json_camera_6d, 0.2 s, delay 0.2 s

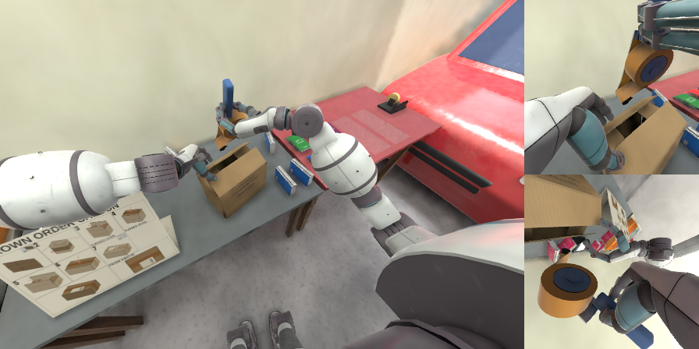R -106 -210 558, -66 -67 34, -74 67 -11, 14, tips 31 40 153, 29 78 154, 5 70 153. L -194 -22 663, 36 37 86, 40 77 -50, 68, tips 22 -14 153, 30 -103 154, 6 -103 154. Base. Head -14 52. Camera 768, 0 -62 -78
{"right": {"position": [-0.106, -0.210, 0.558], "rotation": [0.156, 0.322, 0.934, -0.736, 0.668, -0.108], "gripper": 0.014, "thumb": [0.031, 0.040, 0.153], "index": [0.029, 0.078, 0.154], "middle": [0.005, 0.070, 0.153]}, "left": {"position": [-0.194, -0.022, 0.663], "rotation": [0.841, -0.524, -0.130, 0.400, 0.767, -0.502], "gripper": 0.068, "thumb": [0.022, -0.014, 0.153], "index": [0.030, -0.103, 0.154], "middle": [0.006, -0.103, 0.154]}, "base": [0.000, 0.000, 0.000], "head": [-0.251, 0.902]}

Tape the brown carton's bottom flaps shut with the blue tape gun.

{"right": {"position": [-0.095, -0.242, 0.534], "rotation": [0.155, 0.318, 0.935, -0.737, 0.668, -0.105], "gripper": 0.000, "thumb": [0.018, 0.067, 0.142], "index": [0.029, 0.058, 0.147], "middle": [0.006, 0.062, 0.149]}, "left": {"position": [-0.201, -0.059, 0.601], "rotation": [0.843, -0.521, -0.132, 0.395, 0.768, -0.504], "gripper": 0.069, "thumb": [0.021, -0.013, 0.153], "index": [0.030, -0.103, 0.154], "middle": [0.006, -0.103, 0.155]}, "base": [0.000, 0.000, 0.000], "head": [-0.253, 0.902]}
